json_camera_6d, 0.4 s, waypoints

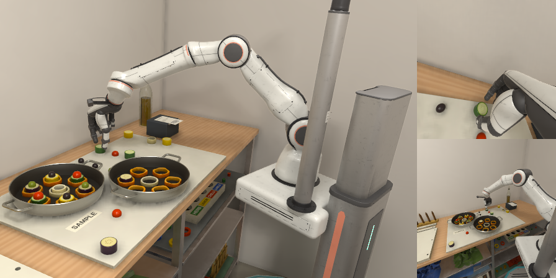R -433 10 1411, -8 93 36, -68 -31 66, 28, tips 21 32 176, 22 101 178, 9 62 105, -14 57 94, -31 55 84. Base. Camera 599, 8 -93 -35
{"arm": {"position": [-0.433, 0.010, 1.411], "rotation": [-0.726, 0.190, -0.661, -0.682, -0.315, 0.660], "gripper": 0.028, "thumb": [0.021, 0.032, 0.176], "index": [0.022, 0.101, 0.178], "middle": [0.009, 0.062, 0.105], "ring": [-0.014, 0.057, 0.094], "little": [-0.031, 0.055, 0.084]}, "base": [0.000, 0.000, 0.000]}

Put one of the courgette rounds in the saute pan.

{"arm": {"position": [-0.434, 0.024, 1.416], "rotation": [-0.727, 0.189, -0.661, -0.682, -0.316, 0.660], "gripper": 0.022, "thumb": [0.022, 0.033, 0.176], "index": [0.022, 0.100, 0.178], "middle": [0.009, 0.062, 0.105], "ring": [-0.014, 0.057, 0.094], "little": [-0.030, 0.055, 0.084]}, "base": [0.000, 0.000, 0.000]}
